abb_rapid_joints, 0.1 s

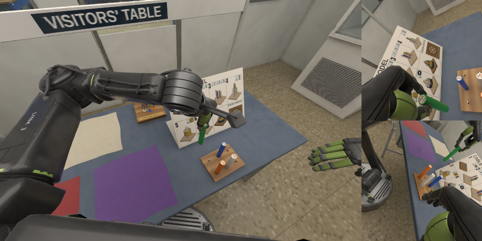R joints 48 106 -58 102 136 -79 -93, 280 -453 1001, 0 0 -100, 9 100 0, 96, tips 15 -12 123, 21 106 124, 4 106 125, -13 107 122, -28 104 102. L joints 90 19 -79 124 61 -90 75, 373 -47 1055, 0 0 -100, -88 48 0, 6, tips 16 -32 125, 17 -61 126, 6 -45 63, -10 -43 55, -22 -41 50. Torso joints 437. Base. Head 5 50. Camera 99 3 1401, 64 6 -77, 9 -100 0
T_ROB_R: MoveAbsJ [47.9,105.6,-57.8,101.9,136.3,-79.2,-93.4], vmax, fine, tool0;
T_ROB_R: g_MoveTo 96.0;
T_ROB_R: Set_thumb [14.9,-12.0,123.1];
T_ROB_R: Set_index [21.1,105.7,124.2];
T_ROB_R: Set_middle [4.0,106.3,125.3];
T_ROB_R: Set_ring [-12.5,106.7,121.6];
T_ROB_R: Set_little [-28.1,104.4,102.2];
T_ROB_L: MoveAbsJ [90.4,18.8,-78.6,124.1,60.8,-89.7,74.5], vmax, fine, tool0;
T_ROB_L: g_MoveTo 5.9;
T_ROB_L: Set_thumb [16.3,-32.1,124.5];
T_ROB_L: Set_index [17.2,-61.1,126.2];
T_ROB_L: Set_middle [6.5,-44.8,62.5];
T_ROB_L: Set_ring [-9.7,-43.4,55.4];
T_ROB_L: Set_little [-21.8,-41.4,50.5];
Set_torso [436.8];
Set_base [0.0,0.0,0.0];
Set_head [5.0,50.0];

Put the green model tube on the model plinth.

T_ROB_R: MoveAbsJ [47.6,105.4,-58.5,101.9,136.1,-78.4,-94.0], vmax, fine, tool0;
T_ROB_L: MoveAbsJ [89.5,27.7,-78.0,131.2,62.1,-90.0,74.7], vmax, fine, tool0;
T_ROB_L: g_MoveTo 0.0;
T_ROB_L: Set_thumb [19.0,-50.2,118.4];
T_ROB_L: Set_index [19.0,-42.8,119.7];
T_ROB_L: Set_middle [6.5,-44.6,62.7];
T_ROB_L: Set_ring [-9.8,-43.7,55.3];
T_ROB_L: Set_little [-21.5,-41.4,50.5];
Set_torso [442.2];
Set_base [-0.1,0.0,0.0];
Set_head [4.9,50.0];
